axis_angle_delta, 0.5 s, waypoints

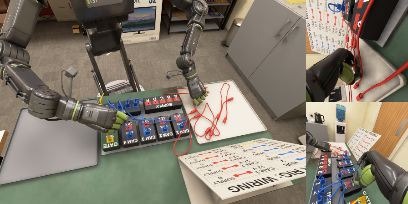R 587 -121 174, -6 56 -83, 76 57 32, 11, tips 17 29 106, 17 66 108, 6 44 74, -10 40 66, -21 39 60. L 571 295 6, 24 51 -82, -91 42 0, 1, tips 18 -35 105, 18 -60 106, 7 -43 72, -10 -40 64, -21 -39 58. Base. Camera 842 -154 625, -48 29 -82, 45 89 5

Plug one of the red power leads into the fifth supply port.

right position: 0.0 0.0 0.0; gripper: 1.1; thumb: 0.0 0.0 0.0; index: 0.0 0.0 0.0; middle: 0.0 0.0 0.0; ring: 0.0 0.0 0.0; little: 0.0 0.0 0.0
left position: 0.0 0.1 0.2; rotation: 0.91 -0.41 -0.01 15.7; gripper: 0.0; thumb: -0.1 -0.3 -0.1; index: 0.0 0.2 0.0; middle: 0.0 0.0 -0.6; ring: 0.0 0.0 -0.6; little: 0.1 0.0 -0.5
